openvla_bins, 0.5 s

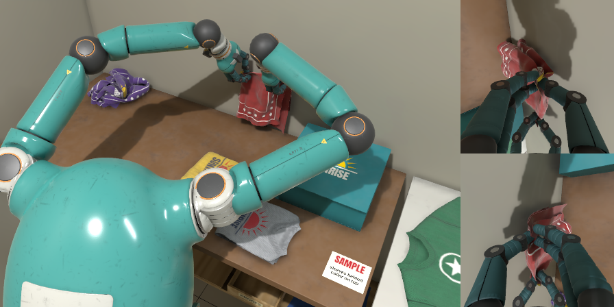R 146 -203 1229, 27 22 94, -39 92 -10, 0, tips 0 -13 145, 12 2 145, -12 0 146. L 44 -242 1274, 45 28 85, 39 -92 10, 0, tips 0 9 145, 12 -5 146, -12 -3 148. Base. Camera 897, 0 -74 -68

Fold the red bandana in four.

129 128 129 129 128 127 0 128 128 128 128 128 128 128 128 128 129 128 129 129 127 127 0 128 128 128 128 128 128 128 128 128 128 128 128
